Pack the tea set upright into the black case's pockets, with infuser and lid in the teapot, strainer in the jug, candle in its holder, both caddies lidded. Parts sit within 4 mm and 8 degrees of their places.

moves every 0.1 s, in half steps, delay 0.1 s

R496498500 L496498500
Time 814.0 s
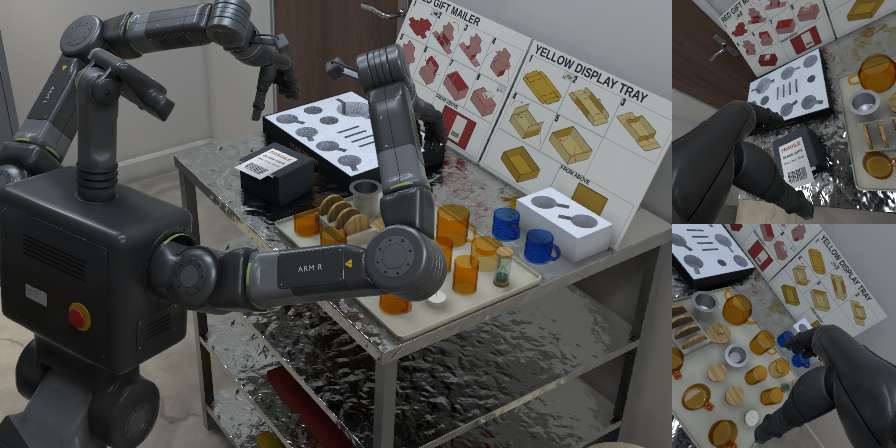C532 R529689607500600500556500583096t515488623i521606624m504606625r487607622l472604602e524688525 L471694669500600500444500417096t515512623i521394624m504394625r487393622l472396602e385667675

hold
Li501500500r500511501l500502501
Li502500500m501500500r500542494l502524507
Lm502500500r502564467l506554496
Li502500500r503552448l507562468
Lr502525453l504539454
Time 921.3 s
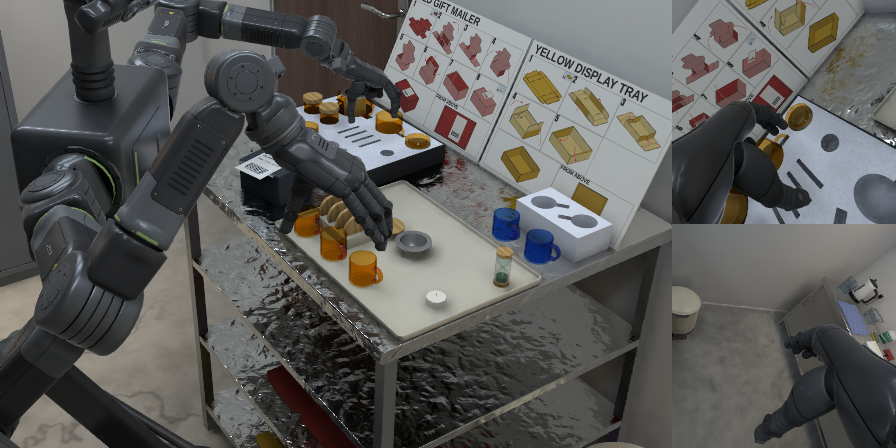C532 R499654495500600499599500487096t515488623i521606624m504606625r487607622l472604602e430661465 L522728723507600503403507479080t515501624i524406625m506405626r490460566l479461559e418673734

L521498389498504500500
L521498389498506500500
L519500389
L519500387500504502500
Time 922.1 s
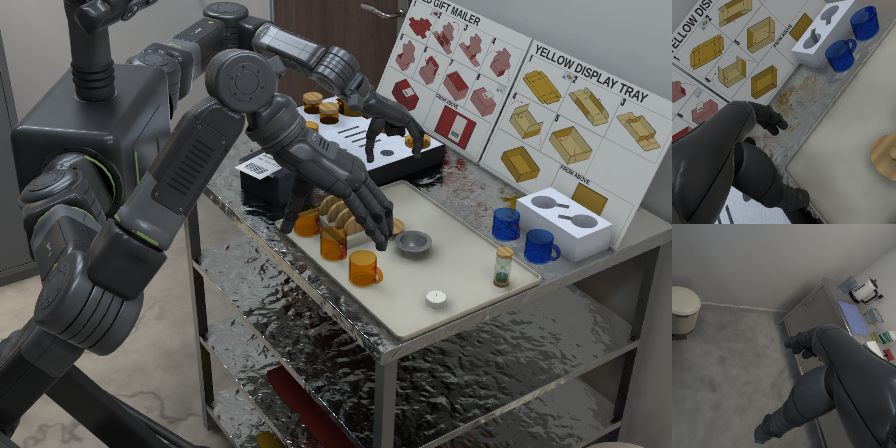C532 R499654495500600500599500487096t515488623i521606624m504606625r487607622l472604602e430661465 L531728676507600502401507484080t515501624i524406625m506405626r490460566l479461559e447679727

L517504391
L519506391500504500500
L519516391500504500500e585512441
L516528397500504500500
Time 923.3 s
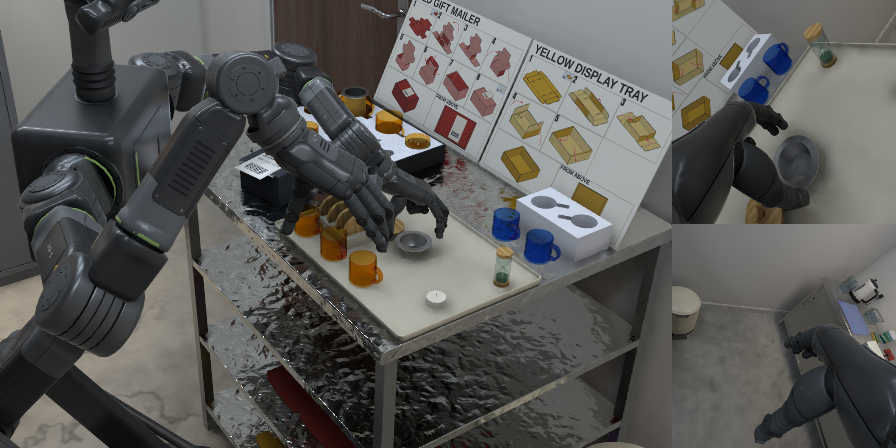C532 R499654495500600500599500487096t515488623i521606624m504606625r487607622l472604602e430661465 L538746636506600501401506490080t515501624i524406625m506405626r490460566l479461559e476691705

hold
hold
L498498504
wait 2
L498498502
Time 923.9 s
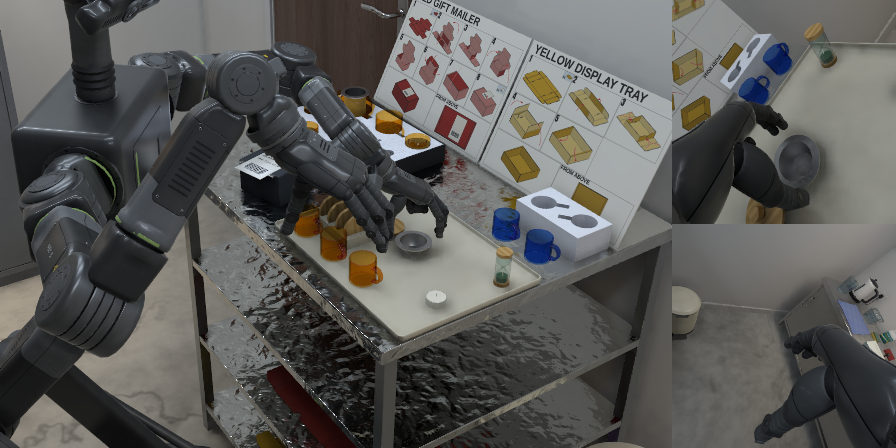C532 R499654495500600500599500487096t515488623i521606624m504606625r487607622l472604602e430661465 L538746636506600501401506490080t515501624i524406625m506405626r490460566l479461559e476691705

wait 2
L498506502
L498514502
L498518502
L498516500
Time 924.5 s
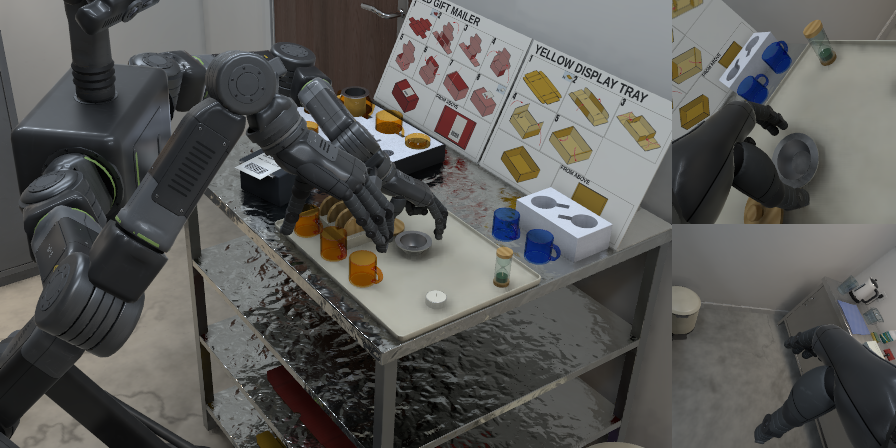C532 R499654495500600500599500487096t515488623i521606624m504606625r487607622l472604602e430661465 L538748636506600501401506490080t515501624i524406625m506405626r490460566l479461559e476692705

L498510500
hold
hold
hold
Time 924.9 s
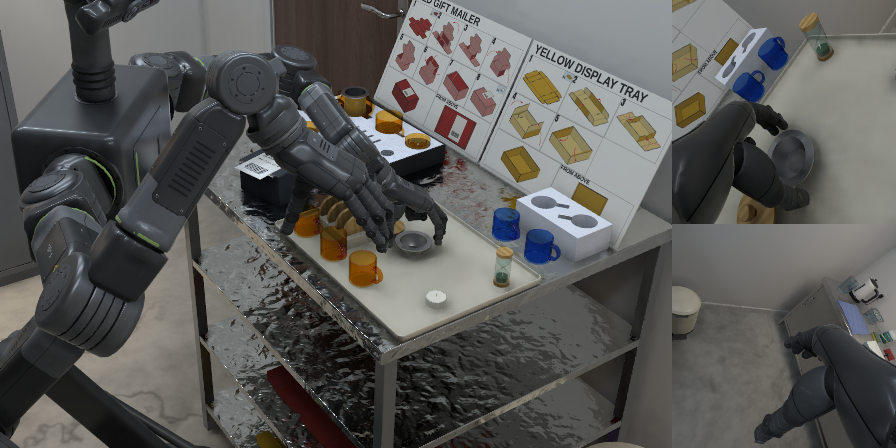C532 R499654495500600500599500487096t515488623i521606624m504606625r487607622l472604602e430661465 L538750636506600501401506490080t515501624i524406625m506405626r490460566l479461559e476693705

Lt500495500i500505500m500504500
hold
Lt500495500i500505500m500504500
Lt500495500i500505500m500505500
Lt500495500i500505500m500505500
Lt500495500i500505500m500505500
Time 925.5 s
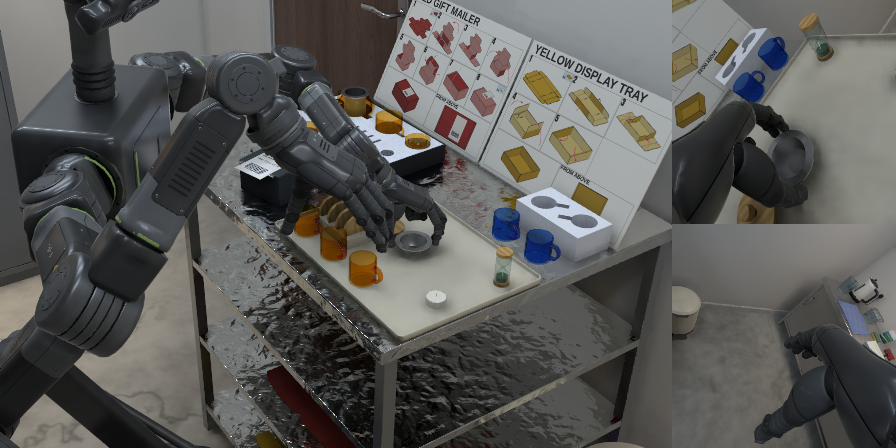C532 R499654495500600500599500487096t515488623i521606624m504606625r487607622l472604602e430661465 L538750636506600501401506490068t515495624i524412625m506411626r490460566l479461559e476693705

Lt500501500i500499500m500505500
Lt500498500i500501500m500501499
Lt500495500r500500498l500500499
Li500502500r500500497l500500498
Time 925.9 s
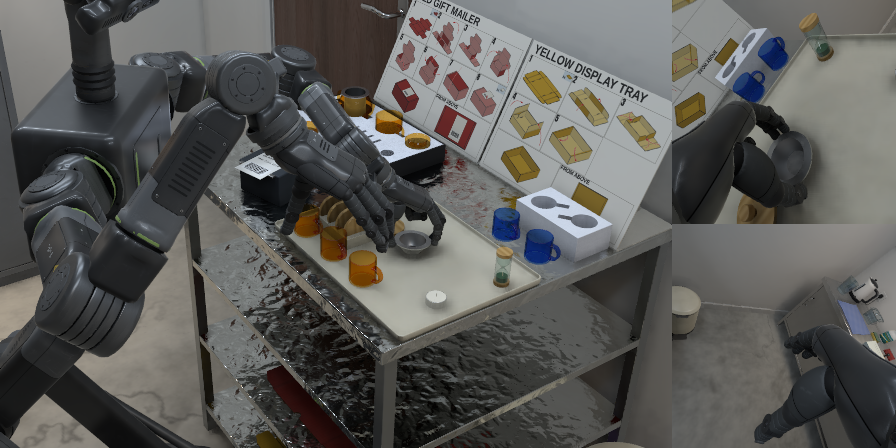C532 R499654495500600500599500487096t515488623i521606624m504606625r487607622l472604602e430661465 L538750636506600501401506490066t515495624i524414625m506414625r490460566l479461559e476693705

L498486502i500502500m500501500l500500497
L498464504i500503500m500503500r500499498e502480504
L499440518r500499498e493464518
L496420538
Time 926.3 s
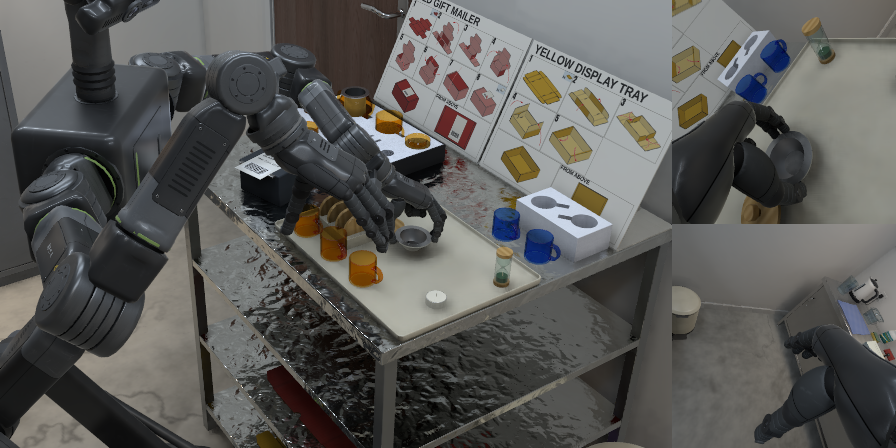C532 R499654495500600500599500487096t515488623i521606624m504606625r487607622l472604602e430661465 L538745637506600501401506490064t515493624i524414625m506413625r490459563l479461557e476689706

L495418562
L495434584
L496452602
L493468610500500500500
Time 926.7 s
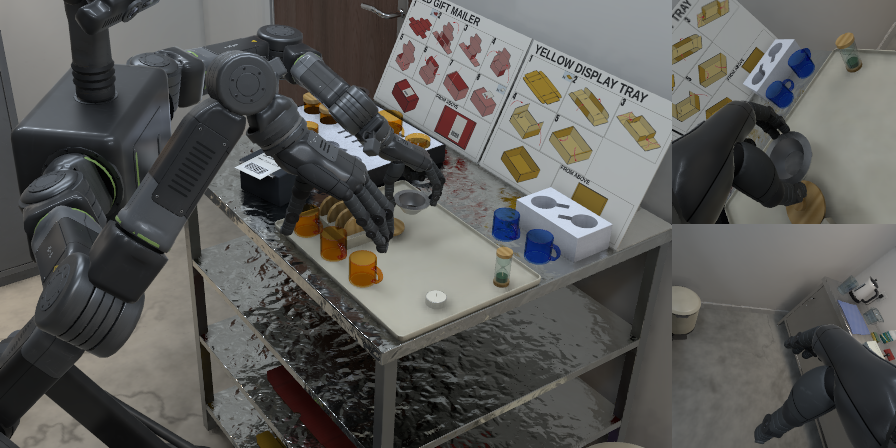C532 R499654494500600500599500487096t515488623i521606624m504606625r487607622l472604602e430661465 L537732648506600501401506490064t515493624i524414625m506413625r490459562l479461556e469684714

L493482612
L495490612
L495496614
L495498610
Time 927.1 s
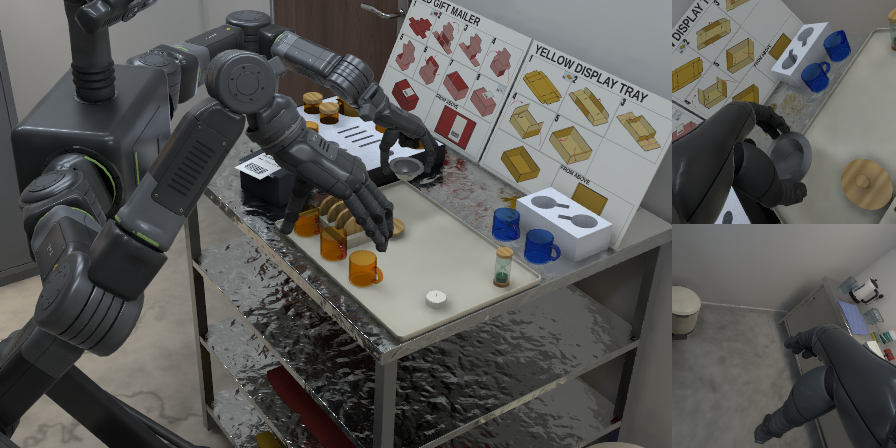C532 R499654495500600500599500487096t515488623i521606624m504606625r487607622l472604602e430661465 L536727674506600501401506490064t515493624i524414625m506413625r490459562l479461556e448680727

L495498612
L495498612
L493498612
L495498614
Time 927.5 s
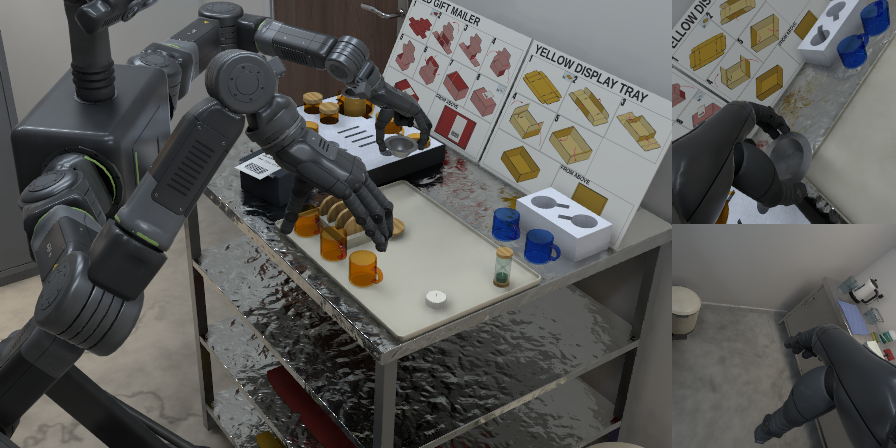C532 R499654495500600500599500487096t515488623i521606624m504606625r487607622l472604602e430661465 L535727695506600500401506490064t515493624i524414625m506413625r490459562l479461556e438678731

L495498612
L495498610
L495498610
L495500610
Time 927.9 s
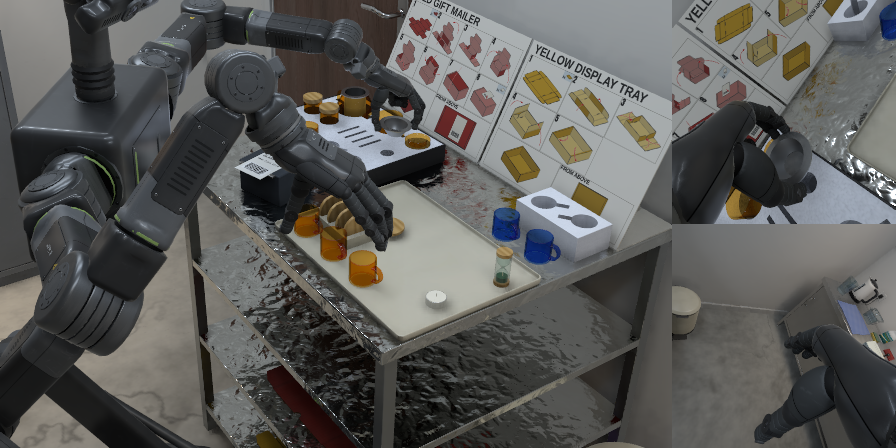C532 R499654495500600500599500487096t515488623i521606624m504606625r487607622l472604602e430661465 L533727722506600500401506490064t515493624i524414625m506414625r490459562l479461556e428676733

L496502606
L496504602
L496508588
L497512566
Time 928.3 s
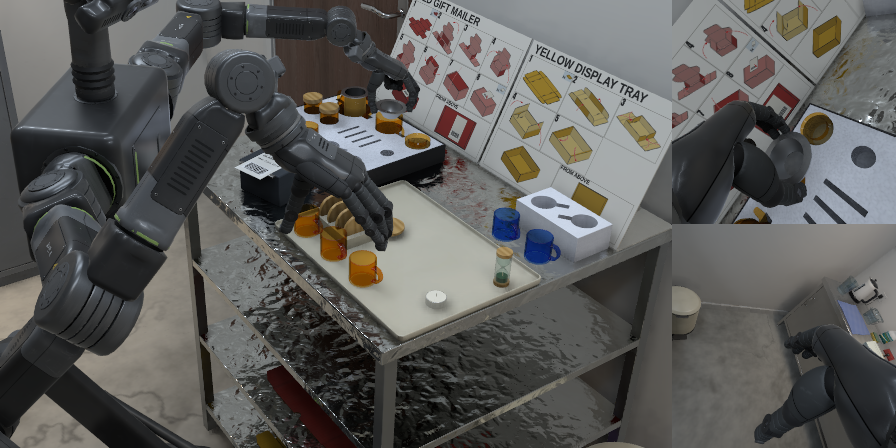C532 R499654495500600500599500487096t515488623i521606624m504606625r487607622l472604602e430661465 L532728744506600500401506490064t515493624i524414625m506414625r490459562l479461556e428676733

L498510540
L499504516
hold
hold
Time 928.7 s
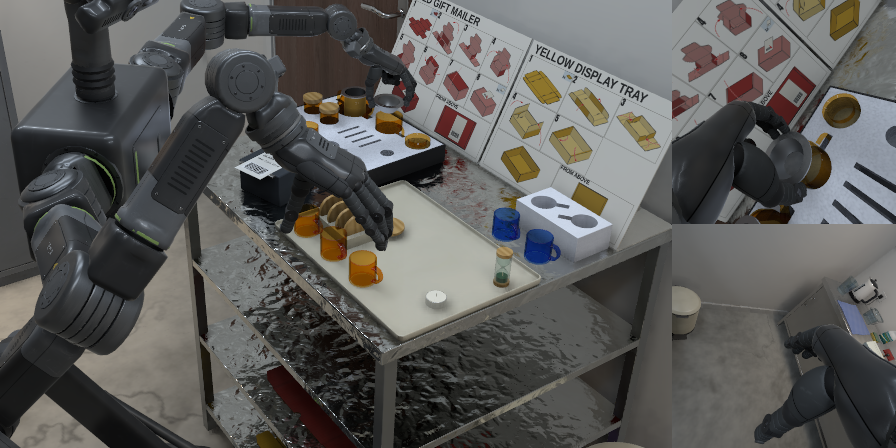C532 R499654495500600499599500487096t515488623i521606624m504606625r487607622l472604602e430661465 L531730752506600500401506490064t515493624i524415625m506414625r490459562l479461556e429676732

hold
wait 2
L500498496
hold
hold
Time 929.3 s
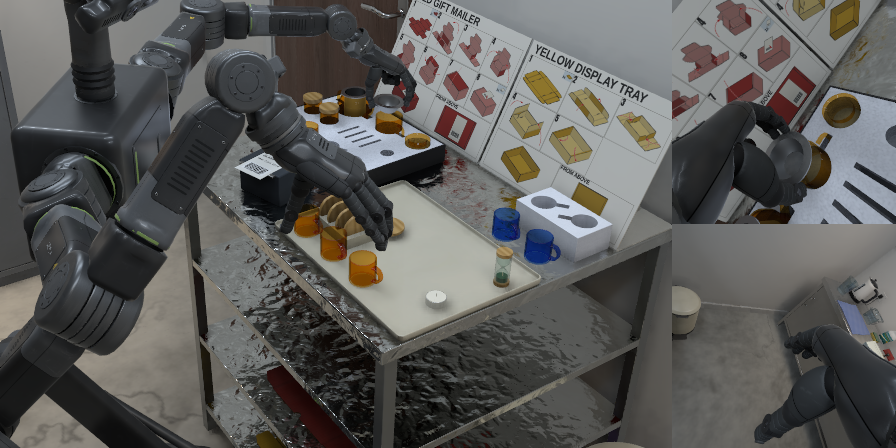C532 R499654495500600499599500487096t515488623i521606624m504606625r487607622l472604602e430661465 L531730752506600501401506490064t515493624i524415625m506414625r490459562l479461556e429676732

hold
L500502496496500496500
L498506494490500490500
L498516496492500490500
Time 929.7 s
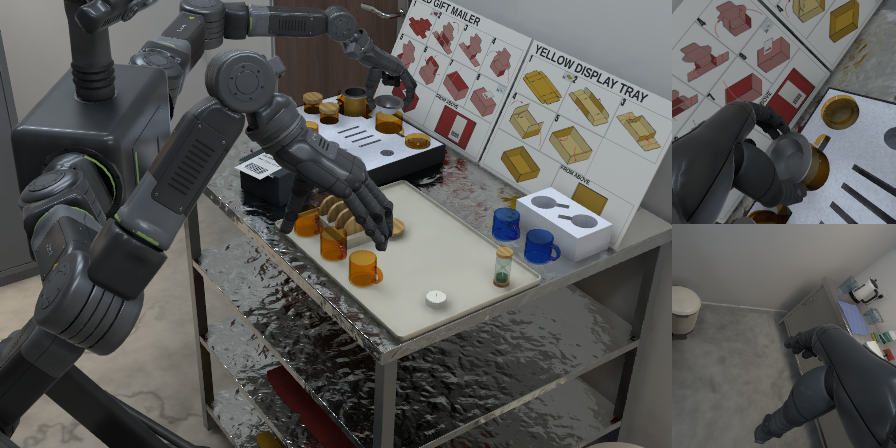C532 R499654495500600500599500487096t515488623i521606624m504606625r487607622l472604602e430661465 L532731751508600499401508490064t515493624i524415625m506414625r490459562l479461556e429676733

L498522498494500494500
L500528498
L502526498
L500518498
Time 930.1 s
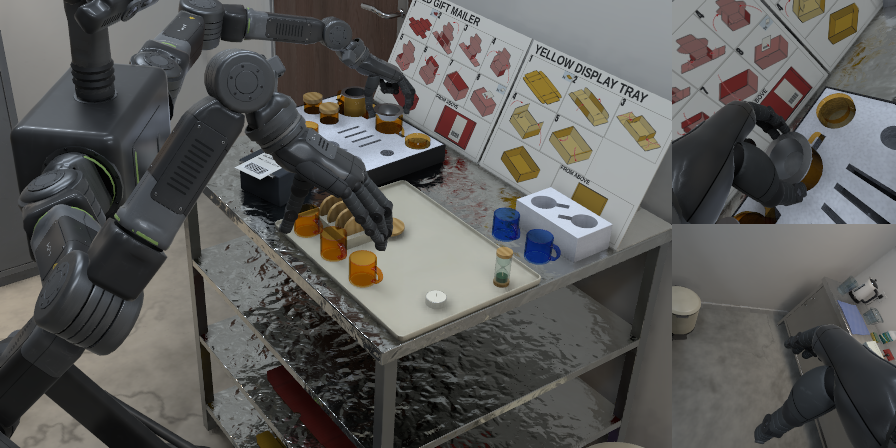C532 R499654495500600499599500487096t515488623i521606624m504606625r487607622l472604602e430661465 L531736751512599495401512489064t515493624i524415625m506414625r490459562l479461556e428676733

hold
Lt500496500i500502500m500502500l500499499
Lm500502500
Li500502500m500502500
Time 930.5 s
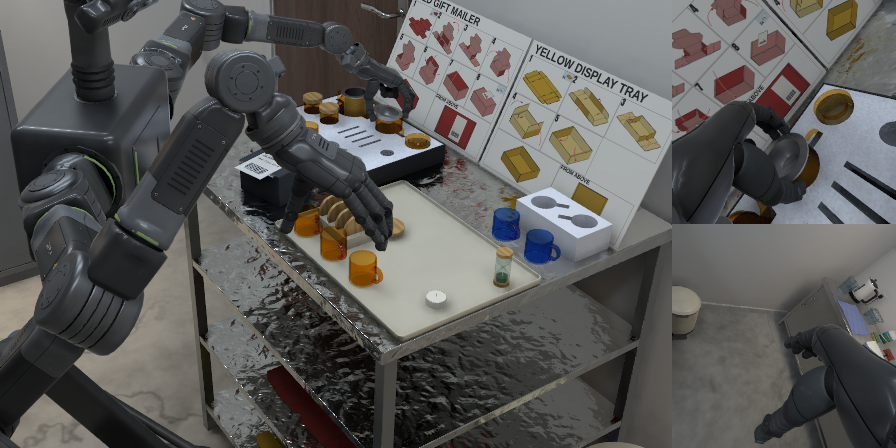C532 R499654495500600500599500487096t515488623i521606624m504606625r487607622l472604602e430661465 L531738751512599495401511489059t515490624i524417625m506415625r490459561l478460556e429676733

Lt500498500i500501500
L500500498t500501500i500499500m500499500
Ll500501500
Lt500502500i500497500m500498500
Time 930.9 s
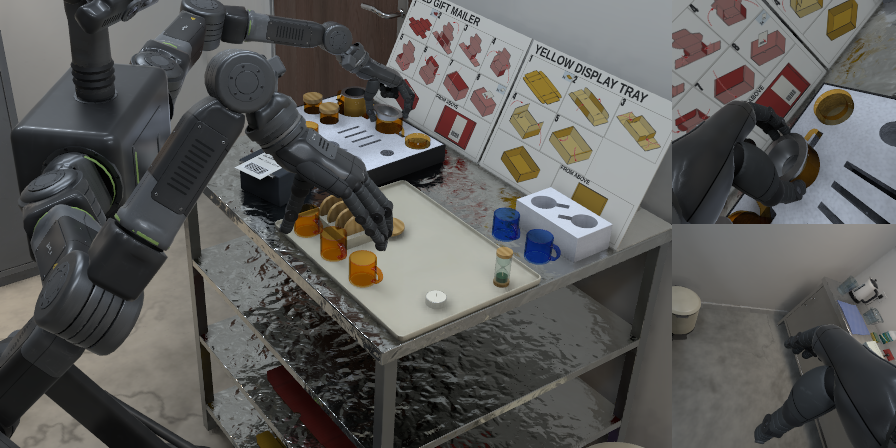C532 R499654495500600500599500487096t515488623i521606624m504606625r487607622l472604602e430661465 L531738751512599495401512489060t515490624i524416625m506415625r490459561l478460555e429676733

Lt500503500i500497500m500497500
Lt500504500i500497500m500497500
L500496498t500508500i500493500m500493500r500500502l500500502
L500490498t500508500i500492500m500493500
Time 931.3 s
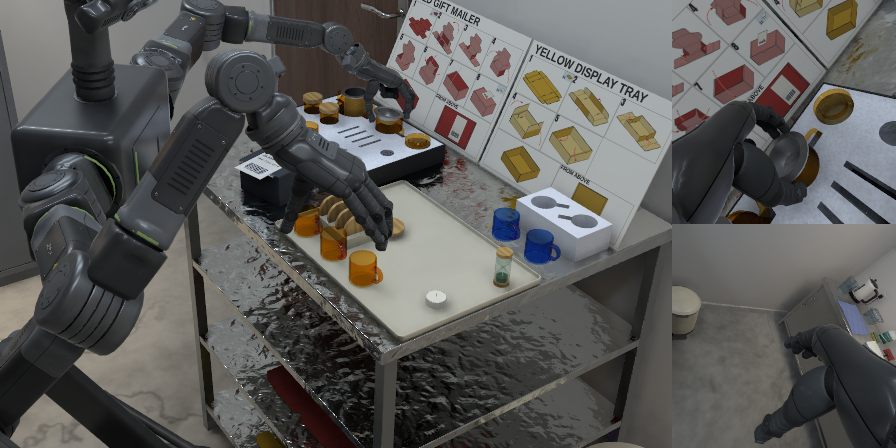C532 R499654495500600499599500487096t515488623i521606624m504606625r487607622l472604602e430661465 L531738751512599495401511489069t515495624i524412625m506411625r490459562l478461556e429676733

L500482498r500501503
L500472498m500498500r500500502l501500502
L500472498r500500502
L500482498r500500502
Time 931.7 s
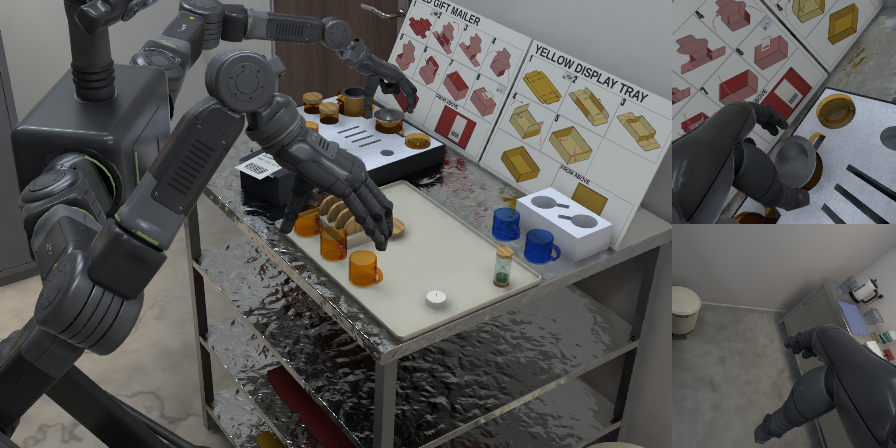C532 R499654495500600499599500487096t515488623i521606624m504606625r487607622l472604602e430661465 L532734751512599495401512489080t515501624i524406625m506406625r490459565l478461558e428676733

Ll500500501
hold
hold
L499490482t500495500i500504500m500505500
L498480460502500502500t500489500i500510500m500510500
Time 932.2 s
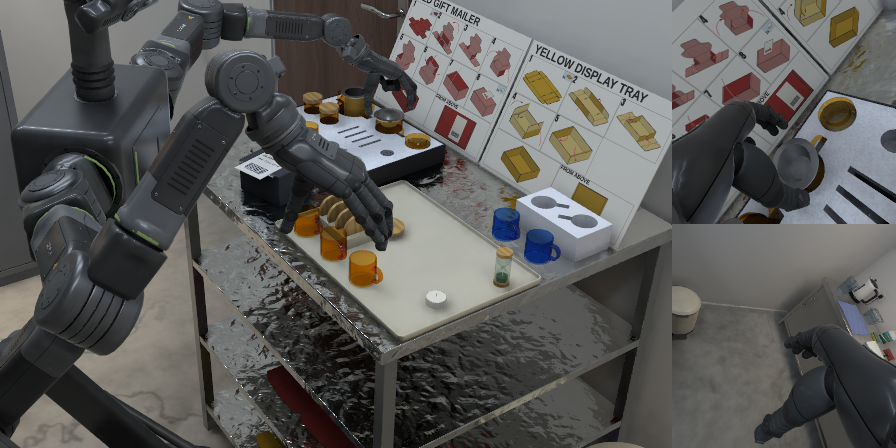C532 R499654495500600499599500487096t515488623i521606624m504606625r487607622l472604602e430661465 L531733750512599495401511489080t515501624i524406625m506406625r490460566l478461559e427676733

L495480428t500487500i500512500m500512500
L494486402502500504500t500488500i500512500m500512500
L493492388t500489500i500512500m500512500
L493494388502500504500t500490500i500512500m500512500
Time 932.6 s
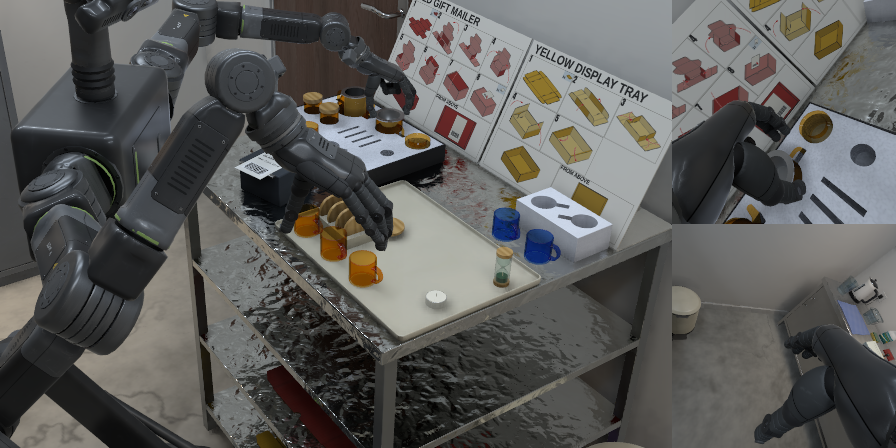C532 R499654495500600499599500487096t515488623i521606624m504606625r487607622l472604602e430661465 L531730737510599496401510490056t515489624i524418625m506418625r490460566l478461559e425674733

L493496390502500504500t500491500i500505500m500505500
L495498388500500504500t500498500i500505500m500505500
L493498388500500504500t500498500
L493500388502500506500i500502500m500501500
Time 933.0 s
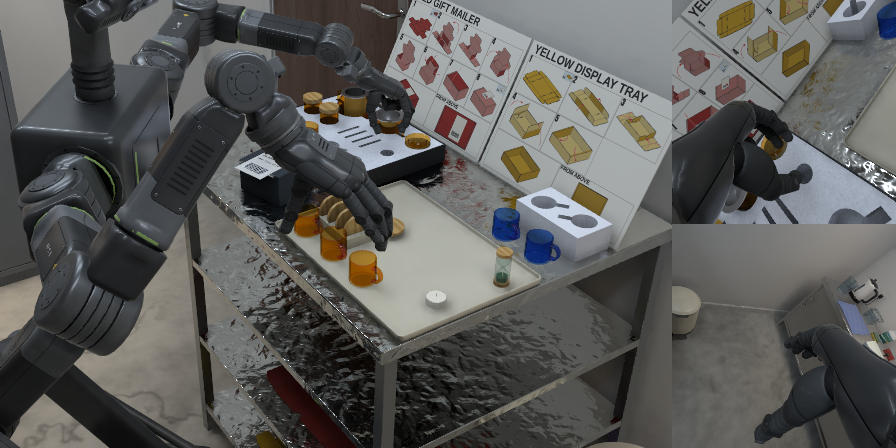C532 R499654495500600499599500487096t515488623i521606624m504606625r487607622l472604602e430661465 L529730711508600497401507490035t515479624i524428626m506429625r490460566l478461559e428675733

L495498388t500497500i499502500m500501500r500500498l501500499
L495500388500500504500t501500500i500501500r499500500l501500500
L493500390500500504500t500497499i500502499m500502499r500500499l500500499
L493504388502500504500t500499500i500499500m501500500r500500501l500500501e569522477
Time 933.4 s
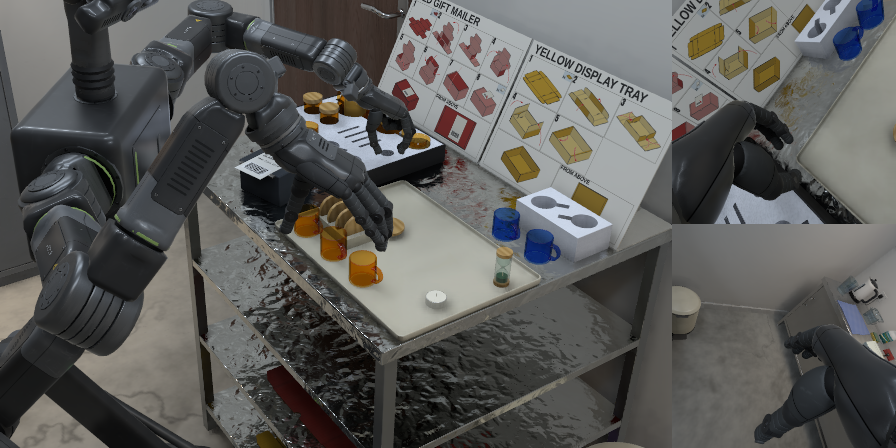C532 R499654495500600500599500487096t515488623i521606624m504606625r487607622l472604602e430661465 L528730687505600498401504489032t515477624i524431626m506430625r490460565l479461559e438680730

L493510390502500504500i500499500m500499500e575518471
L495518392502500504500
L494536400502500504500
L494548414502500504500
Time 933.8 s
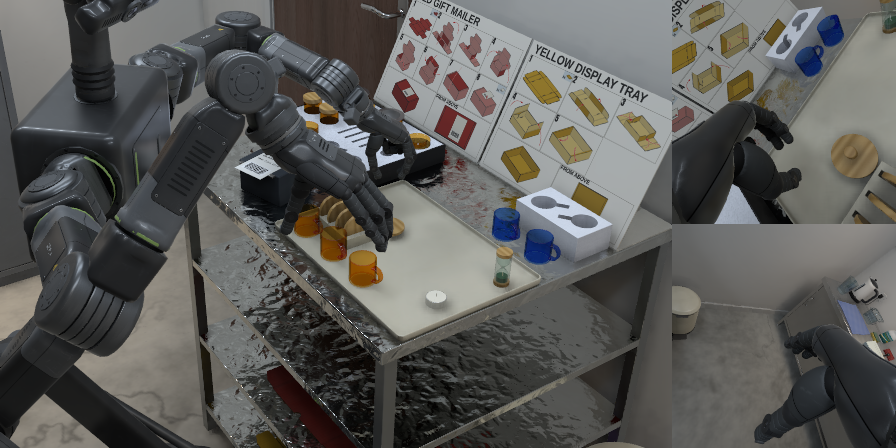C532 R499654495500600500599500487096t515488623i521606624m504606625r487607622l472604602e430661465 L527733664502600500401502489031t515476624i524430625m506430625r490460566l479461560e454685723

L494554444m500501500
L497548472
L498530492
hold
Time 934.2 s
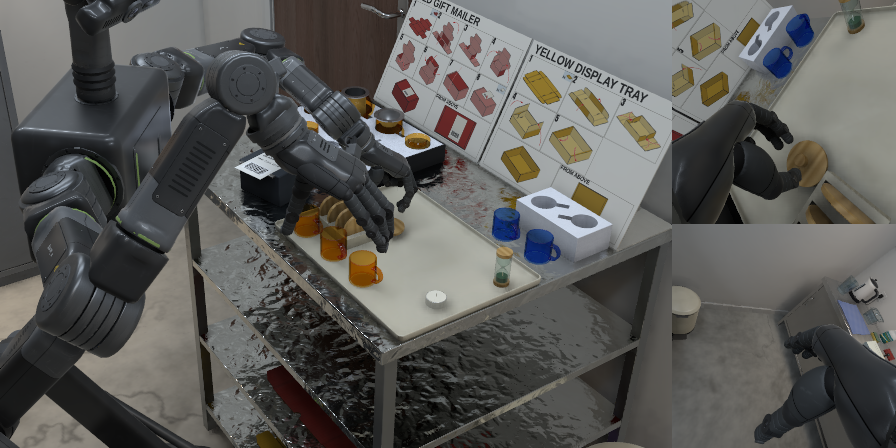C532 R499654495500600500599500487096t515488623i521606624m504606625r487607622l472604602e430661465 L527744654500600500401500489031t515476624i524430625m506430625r490460566l479461560e461690719

L498498502
hold
hold
hold
hold
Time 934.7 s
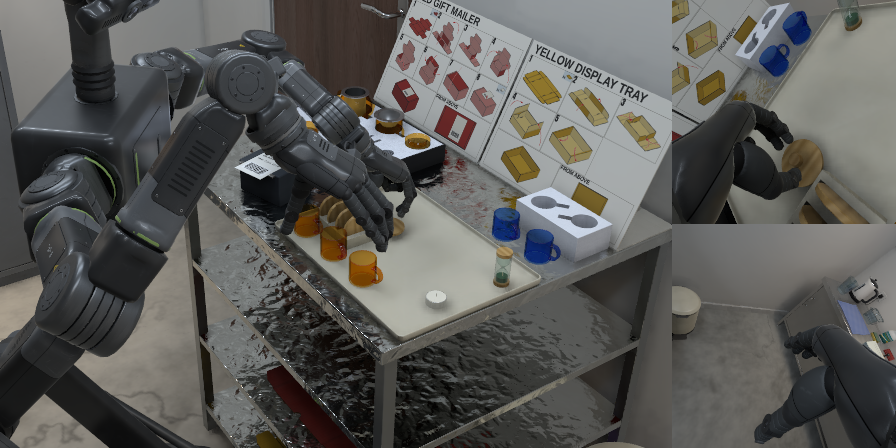C532 R499654495500600500599500487096t515488623i521606624m504606625r487607622l472604602e430661465 L527744654500600500401500489031t515476624i524430625m506431625r490460566l479461560e461690719

L500498502
hold
L498498502
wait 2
L498514500t500494500i500505500m500505500
L498526500t500489500i500511500m500510500
L498524500t500496499i500502499m500502499r500500499l500500499
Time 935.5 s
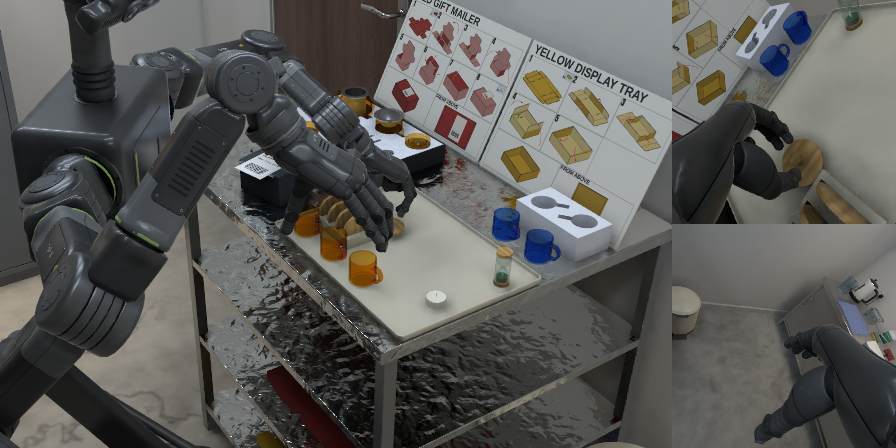C532 R499654495500600500599500487096t515488623i521606624m504606625r487607622l472604602e430661465 L526746654500600500401500489026t515474624i524433625m506433625r490460566l479461560e460691719

L498514500t500499500i500501500m500501500r500501500l501500500
Lt500497500i500503500m500503500r500501500l501500500
Lt500497500i500503500m500503500r499500500l501500500
L500498502t500499500i500501500m500501500r500499500l499500500
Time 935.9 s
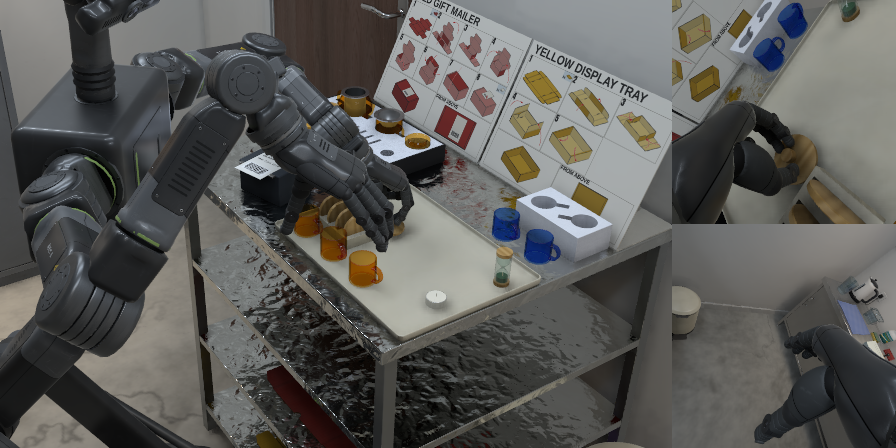C532 R499654495500600500599500487096t515488623i521606624m504606625r487607622l472604602e430661465 L526749654500600500401500489016t515469624i524438625m506438625r490460566l479461559e460692719

Lt499500500i500501500m501500500
Lt500496499i499503500m500502500r500500499
Lt501491498i499505499m500505499r500500497l501500497
Lt501489497i499506498m499505498
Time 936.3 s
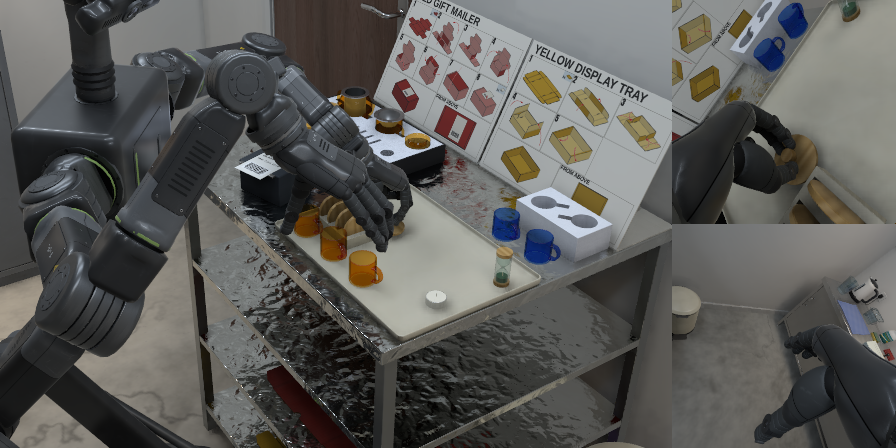C532 R499654495500600500599500487096t515488623i521606624m504606625r487607622l472604602e430661465 L526749654500600500401500489012t515467624i523440625m506440625r490460565l478461559e460692719

Lr500500497l501499497
Lt501490497i499506498m500505498r500500497l501499498
Ll501499498
Lr500500497l500500498
L500494500r500500497l500500498
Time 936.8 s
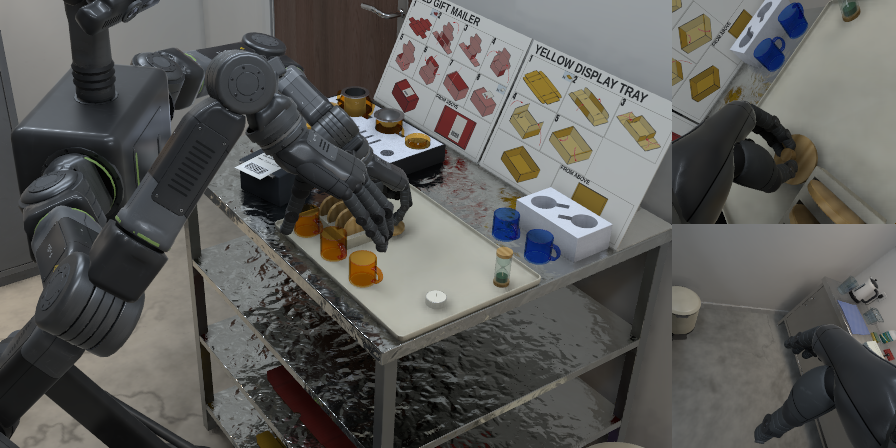C532 R499654495500600500599500487096t515488623i521606624m504606625r487607622l472604602e430661465 L526749654500600500401500489010t515466624i524440625m506440625r490460561l479460555e460692719

L500476502
L498454506r500499497l500499498
L495428520
L495410536
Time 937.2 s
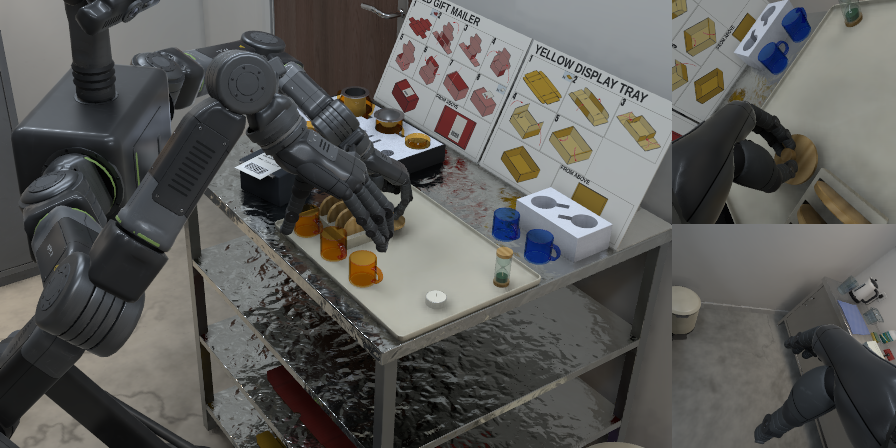C532 R499654495500600500599500487096t515488623i521606624m504606625r487607622l472604602e430661465 L526742655500600500401500489010t515466624i524440625m507440625r490459558l479459553e459688720

L494414560500498502500r500499499l500499499
L491432582500496502500
L490450598
L490466606500496500500t500490497r499499499l500500499
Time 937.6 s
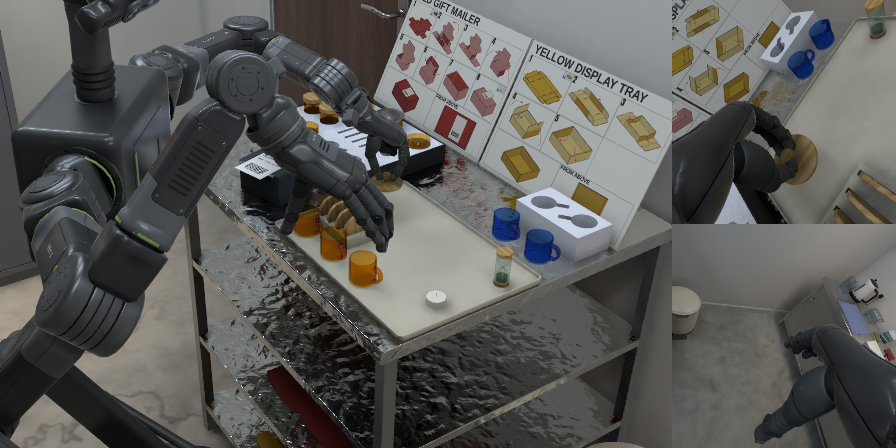C532 R499654495500600500599500487096t515488623i521606624m504606625r487607622l472604602e430661465 L525726669500600500401500487010t515466624i524440625m507440625r490458557l478458551e447681727

L487480610500496500500
L487490610500496500500
L487496610500494500500
L489498610500494500500t501491498i499505499m499504499r500499500
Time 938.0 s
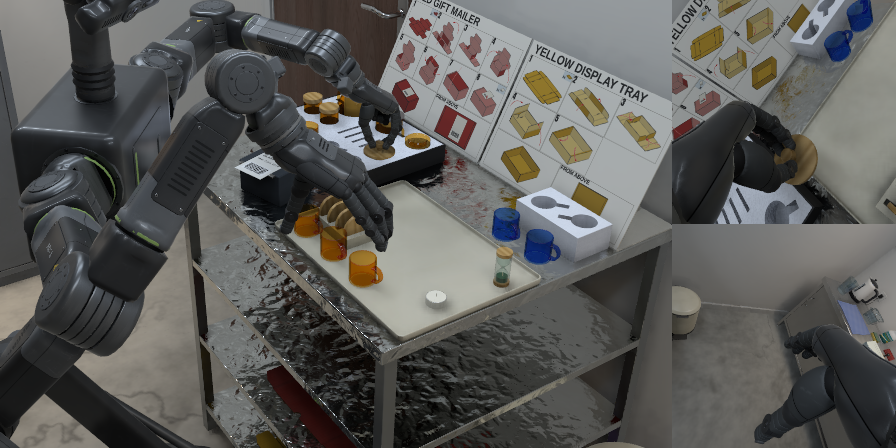C532 R499654495500600500599500487096t515488623i521606624m504606625r487607622l472604602e430661465 L522723689500600500401500485010t514466624i524440625m507440625r490458556l478458551e433677732

L489498612500496500500t501490497
L489498610500496500500t501492498
L489498610500494500500m500504498e456492504
L489498610t501494498i500504498m500503498
